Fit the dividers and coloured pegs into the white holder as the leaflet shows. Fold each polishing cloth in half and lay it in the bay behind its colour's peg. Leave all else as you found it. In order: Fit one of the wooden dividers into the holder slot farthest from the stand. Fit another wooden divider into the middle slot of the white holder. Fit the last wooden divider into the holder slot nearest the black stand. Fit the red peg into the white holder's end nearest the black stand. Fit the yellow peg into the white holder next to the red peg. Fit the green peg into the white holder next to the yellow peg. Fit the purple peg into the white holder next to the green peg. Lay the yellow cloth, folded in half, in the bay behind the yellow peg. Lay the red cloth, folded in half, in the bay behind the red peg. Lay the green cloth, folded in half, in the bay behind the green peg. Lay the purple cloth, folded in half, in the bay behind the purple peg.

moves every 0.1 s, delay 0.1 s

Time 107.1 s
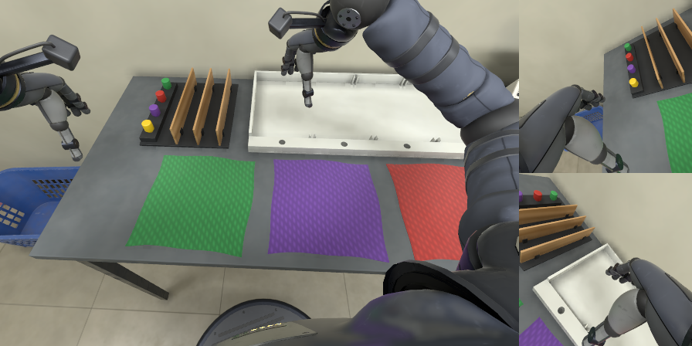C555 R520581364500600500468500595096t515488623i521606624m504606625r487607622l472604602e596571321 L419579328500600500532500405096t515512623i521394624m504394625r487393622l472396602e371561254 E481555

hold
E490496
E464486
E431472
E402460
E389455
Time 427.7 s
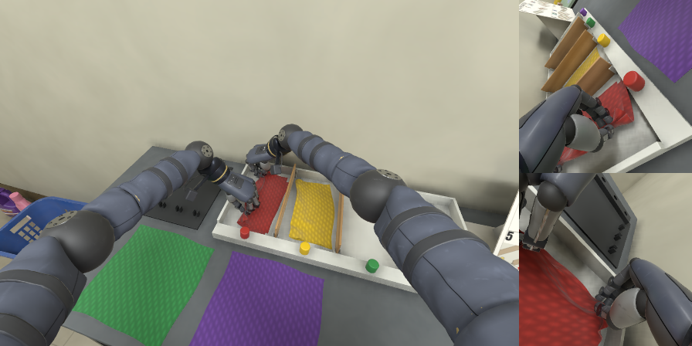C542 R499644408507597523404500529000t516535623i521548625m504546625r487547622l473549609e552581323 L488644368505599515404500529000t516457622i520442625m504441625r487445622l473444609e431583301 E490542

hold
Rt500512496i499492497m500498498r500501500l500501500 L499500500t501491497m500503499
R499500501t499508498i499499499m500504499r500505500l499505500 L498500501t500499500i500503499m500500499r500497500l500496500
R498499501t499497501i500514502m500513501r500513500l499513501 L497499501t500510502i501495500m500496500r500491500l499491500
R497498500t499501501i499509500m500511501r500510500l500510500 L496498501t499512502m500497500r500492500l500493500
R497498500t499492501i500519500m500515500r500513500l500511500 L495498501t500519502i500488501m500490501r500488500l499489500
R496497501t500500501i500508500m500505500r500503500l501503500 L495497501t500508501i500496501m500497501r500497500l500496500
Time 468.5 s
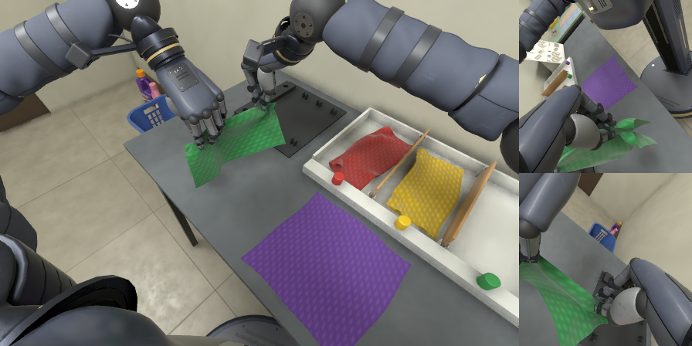C552 R501581361504600503432500573000t516535625i523547625m505547625r487547622l472549610e579546296 L473581332507600506432500573000t513462625i523449626m503449626r487452622l473451610e390554312 E520552

B500500442
L502500500 B500500435
B500500429
B500500427
R501500499 B500500428
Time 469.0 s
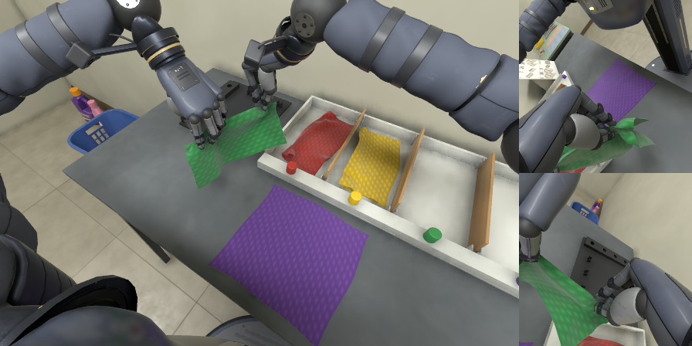C552 R501581361504600503432500573000t516535625i523548625m505547625r487547622l472549610e577546297 L473581332506600506432500573000t513462625i523449626m503449626r487452622l473451610e388554310 E520552

B500500433
B500500440
B500500450
B500500462
R498499500 B500500476
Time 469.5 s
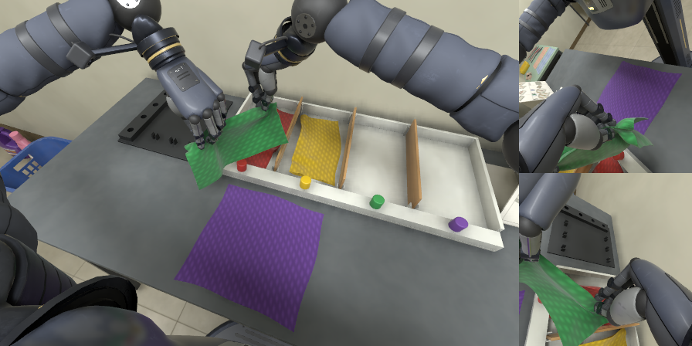C552 R501581361503600503432500573000t516535625i523548625m505547625r487547622l472549610e578546296 L473581332506600506432500573000t513462625i523449626m503449626r487452622l473451610e389554312 E520552

B500500490
R498500500 L498500499
R498500500
hold
hold
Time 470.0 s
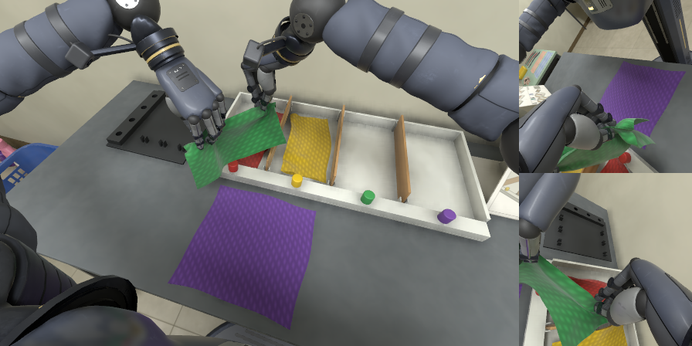C552 R500581361504600503432500573000t516535625i523548625m505547625r487547622l472549610e579546295 L473581332506600506432500573000t513462625i523449626m503449626r487452622l473451610e391554313 E520552

hold
hold
hold
hold
hold
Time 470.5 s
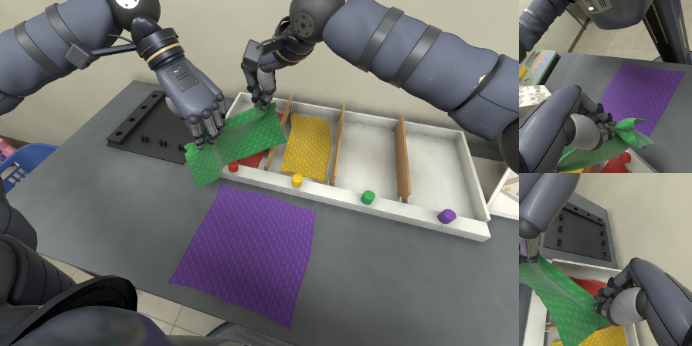C552 R500581361504600503432500573000t516535625i523548625m505547625r487547622l472549610e579546295 L473581332506600506432500573000t513462625i523449626m503449626r487452622l473451610e390554313 E520552

hold
hold
hold
hold
hold
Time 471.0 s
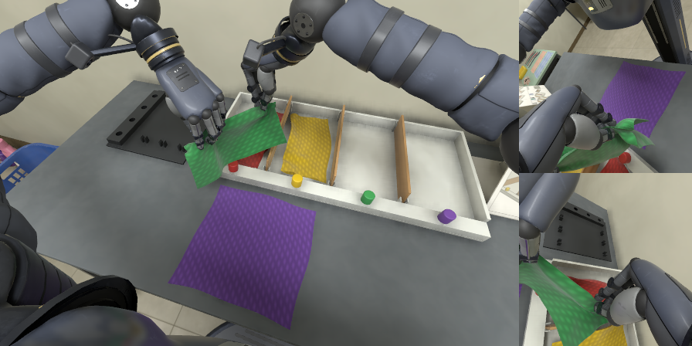C552 R500581361504600503432500573000t516535625i523548625m505547625r487547622l472549610e579546295 L473581332506600506432500573000t513462625i523449626m503449626r487452622l473451610e390554313 E520552

hold
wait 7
R503499501500499500500 L504499500500499500500
R508499502 L509499501
R515498504501498499500 L517498502501498500500
R520497505502496499500 L524497503501496499500
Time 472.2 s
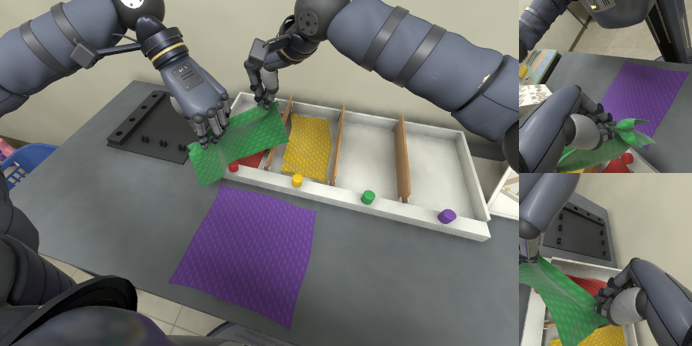C552 R503581362504600504431500572000t516535625i523548625m505547625r487547622l472549610e580546295 L475581333506600506431500572000t513462625i523449626m503449626r487452622l473451610e392554314 E520552

R526496507502495499500 L531496504501495499500
R531496509502495498500 L537495504501495499500
R534496510502494498500 L541495504501494499500
R535496510502494498500 L542495505501493499500e528495519
R536496509502494498500 L542495505501494499500e529493518
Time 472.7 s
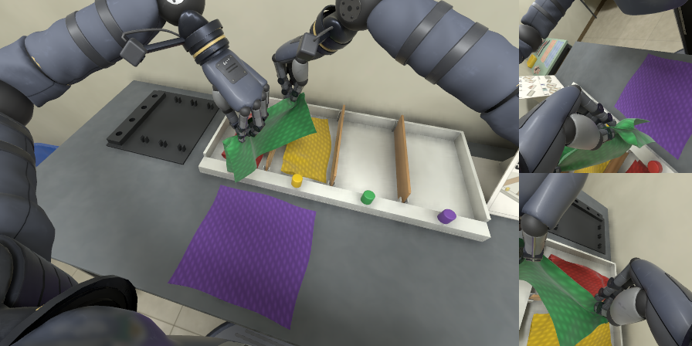C552 R518579366506599508424499565000t516536625i523548625m505547625r487547622l472549610e587548292 L494579335507599508424500565000t513462625i523449626m503449626r487452622l473451610e403554323 E520552

R536496508503494498500 L542496504501494499500
R536497508503494498500 L543497503501494499500
R536499507502494498500 L543498502502494499500
R537499506502495498500e513499493 L543499502502494498500
R537500505503495498500 L542500502502495498500
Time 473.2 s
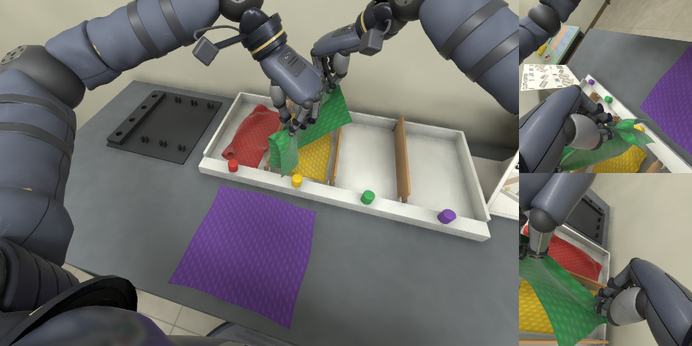C552 R538577371508599513417499556000t516536625i523548625m505547625r487547622l472549610e595549289 L517577337507599511417499556000t513462625i523449626m503449626r487452622l473451610e420552332 E520552

R536499505503495498500 L542499502502495499500e533492508
R536500505502495498500 L543499501502494499500
R537500506502495499500 L543500502502494499500
R536500505503494499500e508500496 L543500502502495498500
R536501505503495498500e507499496 L543500501502495498500
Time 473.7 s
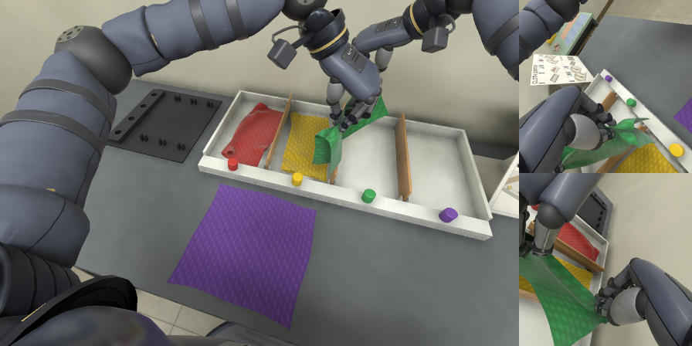C552 R558576374509598519412499548000t516536625i523548625m505547625r487547622l472549610e601550285 L541576338507599514412499548000t513462625i523449626m503449626r487452622l473451610e440547337 E520552

R536501504502495498500e505500495 L543500500502495499500
R537502503502495498500e505500495 L542501500501495499500
R537501502503495499500 L543502500501495499500
R537502500502496499500 L543503498502495499500
R537504499502496499500 L543503496502496499500
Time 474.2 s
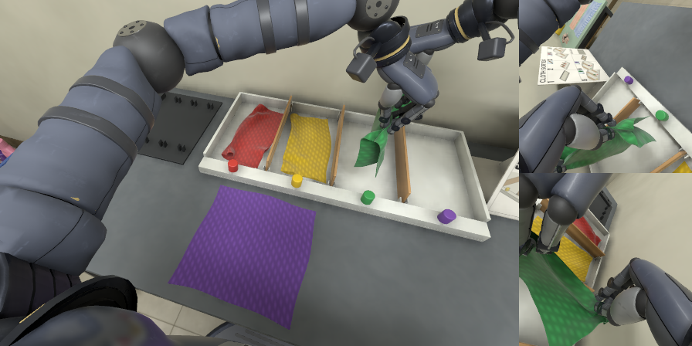C552 R578578376510596525408499539000t516536625i523548625m505547625r487547622l472549610e604551283 L564578339507598517408500539000t513462625i523449626m503449626r487452622l473451610e461545336 E520552

R537504498502496499500 L542503496502496499500
R537505498502496499500 L542504495502496499500
R536506498502496499500 L541506495501496499500e538495485
R534507498502496499500 L539508496501496499500e536491483
R530512499502497499500 L534511497502497499500e532495483
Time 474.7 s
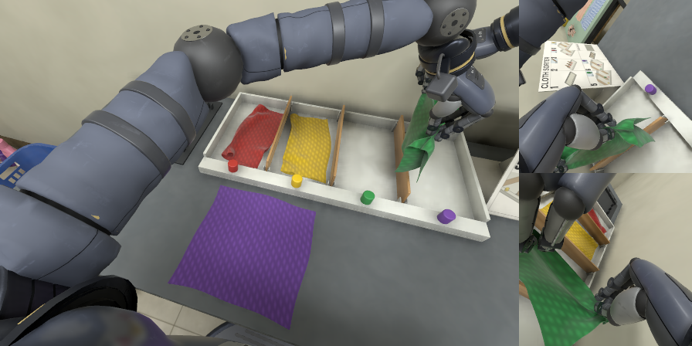C552 R598581375509595529405499532000t516536625i523548625m505547625r487547622l472549610e605551282 L587581337506598520405500532000t513462625i523449626m503449626r487452622l473451610e482545330 E520552

R524516500502498499500 L528515498501498499500e527505485
R518517500 L520517499e520509489
R512516501500499499500 L514517500501499500500
R506514501 L507514500501499500500
R501510501 L503511500
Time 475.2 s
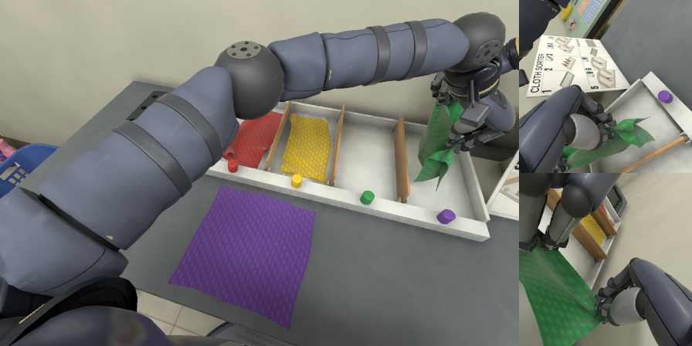C552 R609589375509595531404499529000t516536625i523548625m505547625r487547622l472549610e603552284 L599589336506597521404499529000t513462625i523449626m503449627r487452622l473451610e496546322 E520552

R500506501
hold
hold
hold
hold
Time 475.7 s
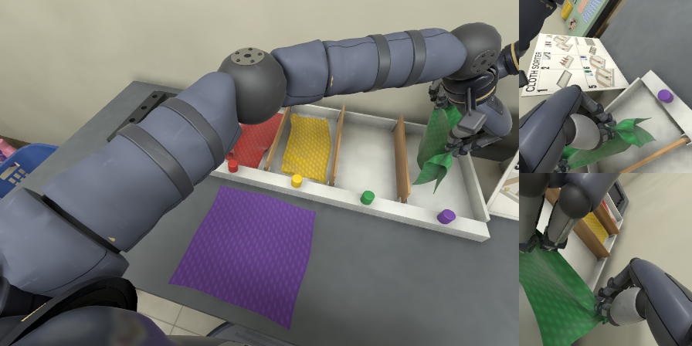C552 R609592375509595531404500529000t516536625i523548625m505547625r487547622l472549610e602553284 L600591336506597522404500529000t513462625i523449626m503449627r487452622l473451610e497548322 E520552

hold
hold
hold
hold
hold
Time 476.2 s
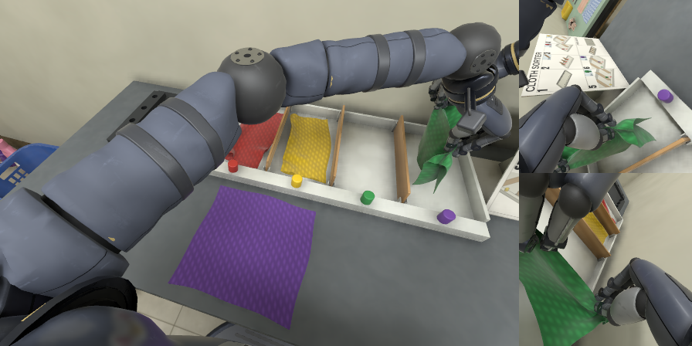C552 R609592375509595531404500529000t516536625i523548625m505547625r487547622l472549610e602553284 L600591336506597522404500529000t513462625i523449626m503449627r487452622l473451610e497548322 E520552

hold
hold
hold
R498501501 L498501500
R496503502 L496503501
R493505502 L493506501
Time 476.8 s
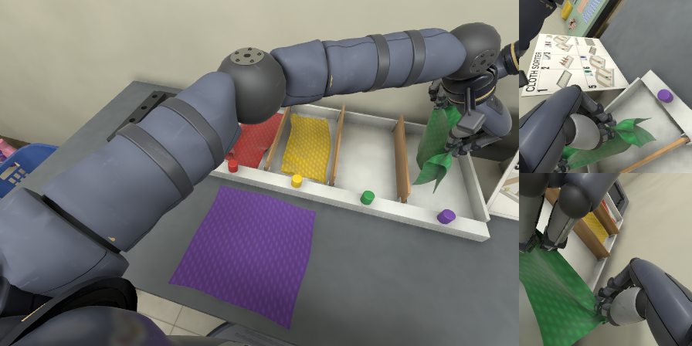C552 R609592375509595531404500529000t516536625i523548625m505547625r487547622l472549610e602553284 L600592336506597522404500529000t513462625i523449626m503449627r487452622l473451610e496548322 E520552

R490507503 L490508502
R488510504 L488509503
R486511505501500500500 L486511504
R486511505 L485511504
R486511504500500501500 L485511504500500501500
